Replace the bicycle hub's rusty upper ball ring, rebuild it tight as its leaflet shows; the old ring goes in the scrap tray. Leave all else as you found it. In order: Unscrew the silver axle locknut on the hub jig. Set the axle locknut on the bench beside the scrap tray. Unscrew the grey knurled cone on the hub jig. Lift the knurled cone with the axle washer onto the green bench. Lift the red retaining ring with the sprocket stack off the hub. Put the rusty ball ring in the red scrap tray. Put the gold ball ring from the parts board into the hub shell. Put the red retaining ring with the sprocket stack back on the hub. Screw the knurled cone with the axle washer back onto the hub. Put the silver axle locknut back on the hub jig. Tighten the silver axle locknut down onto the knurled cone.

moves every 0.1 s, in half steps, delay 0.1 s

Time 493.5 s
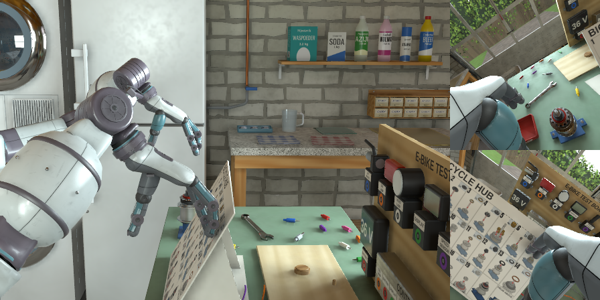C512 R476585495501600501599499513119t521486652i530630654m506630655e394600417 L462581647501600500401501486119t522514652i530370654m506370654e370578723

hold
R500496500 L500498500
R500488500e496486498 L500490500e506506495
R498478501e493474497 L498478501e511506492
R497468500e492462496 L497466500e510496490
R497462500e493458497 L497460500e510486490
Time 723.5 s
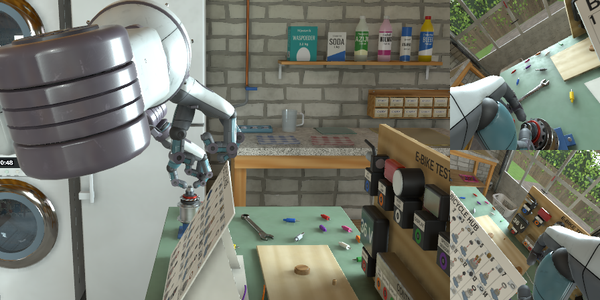C512 R493554490500600500592500538025t524526633i525590635m509554593e469510364 L477605632500600500403500475009t525463634i526424636m509444580e344523662

L498470501t499504499i499494499m500502509
L493460500500498500500t500509501i499491500m500500507
L484446499t500510501i499490500m500499505
L463436500500496500500t500509500i499490500m500499504
L443434499500494500500t500505499
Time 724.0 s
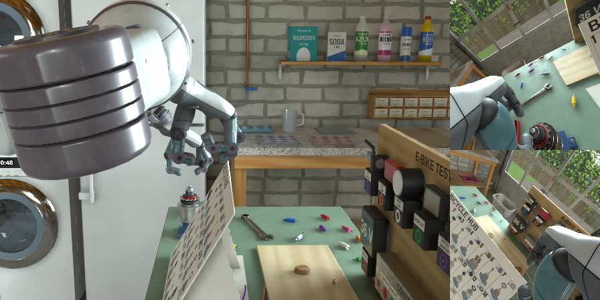C512 R493554490500600500592500538025t524526633i525590635m509554593e469510364 L473593632501600500404501473025t524474634i525411635m509445592e339521661

L430442499500494500500t500502499
L429454497500496503500
L442466498500496503500
L460478499e453498490
L478490501
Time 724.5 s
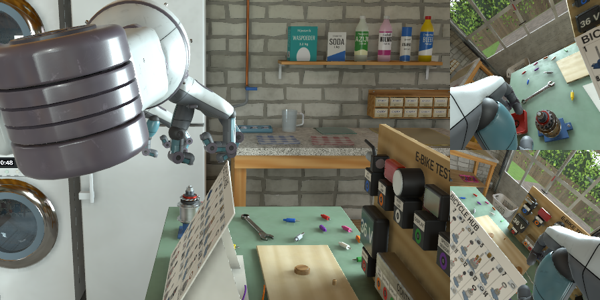C512 R493553490500600500592500538025t524526633i525590635m509554593e469510364 L458582632501600501405501469028t524475633i525408635m509445593e322517658

hold
hold
hold
L500500500
hold
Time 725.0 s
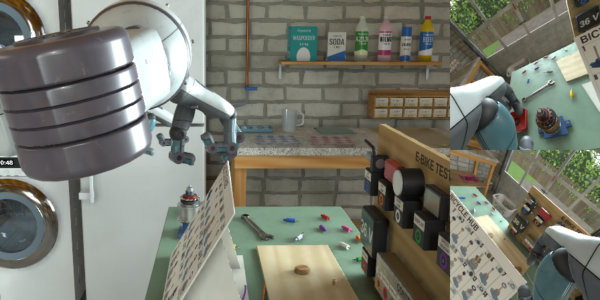C512 R493554490500600500592500538025t524526633i525590635m509554593e469510364 L457581632500600500405500469028t524475633i525408635m509445593e321517657

hold
hold
hold
hold
hold
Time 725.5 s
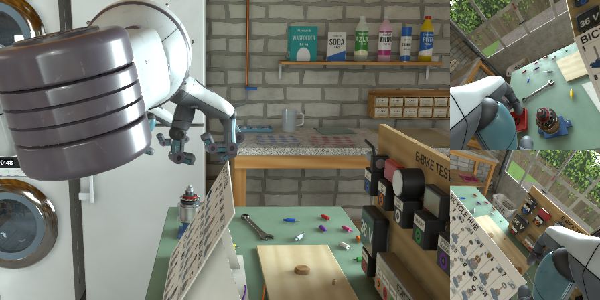C512 R493554490500600500592500538025t524526633i525590635m509554593e469510364 L457581632500600500405500469028t524475633i525408635m509445593e321517658

done
